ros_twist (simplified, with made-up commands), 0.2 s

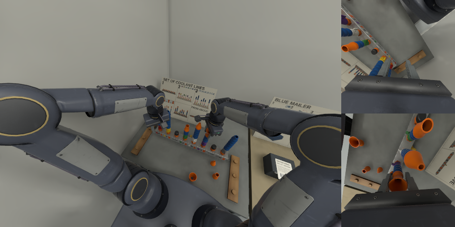R 432 -27 186, 1 1 -100, 86 50 1, 40. L 320 226 237, 0 0 -100, -72 69 0, 42. Base. Camera 41 32 743, 60 26 -75, 40 -92 0

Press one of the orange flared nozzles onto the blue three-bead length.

right_twist: {linear: {x: 0.003, y: 0.001, z: 0.021}, angular: {x: -0.02, y: -0.01, z: 0.00}}
right_gripper: {position: 0.031}
left_twist: {linear: {x: 0.000, y: 0.000, z: 0.000}, angular: {x: 0.00, y: 0.00, z: 0.00}}
left_gripper: {position: 0.042}
cmd_vel: {linear: {x: 0.000, y: 0.000}, angular: {z: 0.00}}
